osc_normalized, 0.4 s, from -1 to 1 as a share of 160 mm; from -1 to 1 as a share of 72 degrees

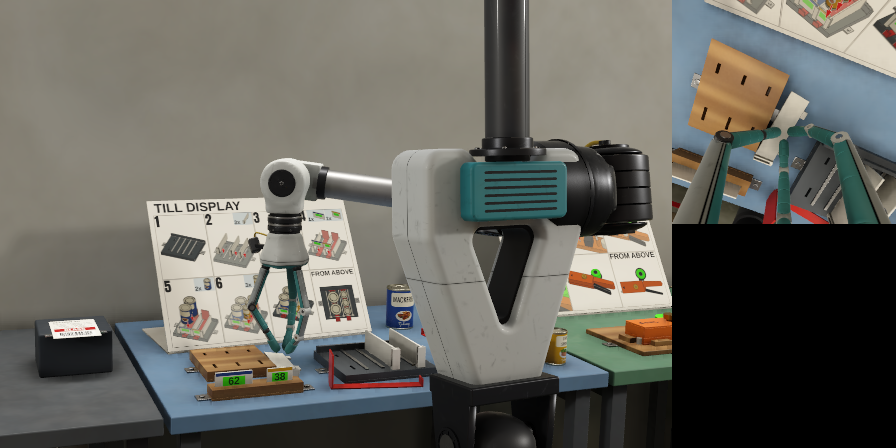R 582 29 857, -1 0 -100, -19 -98 0, 12, tips 0 -12 199, 11 6 200, -11 6 199. Base. Camera -892 672 1298, 89 -44 -14, -45 -89 2

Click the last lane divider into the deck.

[-0.002, -0.004, -0.010, 0.000, 0.000, 0.000, 0.87, 0.000, 0.000, 0.000, 0.000, 0.000, 0.000, 0.000, 0.000, 0.000, 0.000, 0.000, 0.000]
